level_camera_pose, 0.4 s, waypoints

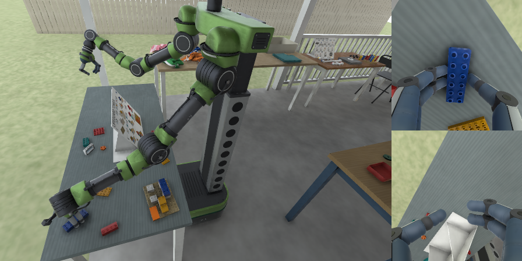R -669 597 1236, 0 100 0, 54 0 84, 30, tips 0 -24 130, 12 23 131, -12 23 130. L -456 858 370, 0 100 0, -83 0 56, 30, tips 0 24 146, 12 -22 147, -12 -23 147. Base. Camera 879, 5 65 76, 100 -8 0
R333649559500600500554500584030t500500500i500500500m500500500 L386714342500600500417500556030t500500500i500500500m500500500 B500500500

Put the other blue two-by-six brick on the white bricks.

R333649559500600500554500584031 L388699357499600500416499555010t500465483i500525490m500528489
